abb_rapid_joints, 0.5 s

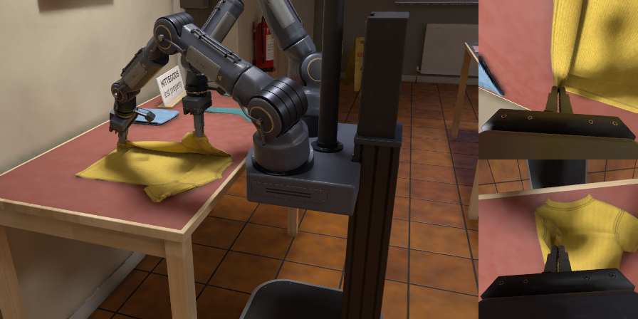R joints -31 38 -1 113 -25 42 52, 372 -27 903, 0 0 -100, 0 100 0, 3. L joints -24 71 -15 62 11 28 12, 672 -47 845, 37 -31 -88, 0 95 -33, 4. Torso joints 522. Base. Camera -196 1183 1364, 31 -87 -38, -94 -33 -2
T_ROB_R: MoveAbsJ [-31.3,38.5,-0.8,112.8,-25.3,42.3,51.7], vmax, fine, tool0;
T_ROB_R: g_MoveTo 3.4;
T_ROB_L: MoveAbsJ [-24.1,70.7,-14.8,62.0,11.3,27.9,12.0], vmax, fine, tool0;
T_ROB_L: g_MoveTo 3.6;
Set_torso [522.0];
Set_base [0.0,0.0,0.0];

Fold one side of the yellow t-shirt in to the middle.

T_ROB_R: MoveAbsJ [-35.2,46.1,-1.0,108.9,-25.2,39.5,56.3], vmax, fine, tool0;
T_ROB_R: g_MoveTo 4.9;
T_ROB_L: MoveAbsJ [-18.2,69.3,-8.6,64.2,13.0,25.0,6.4], vmax, fine, tool0;
T_ROB_L: g_MoveTo 5.2;
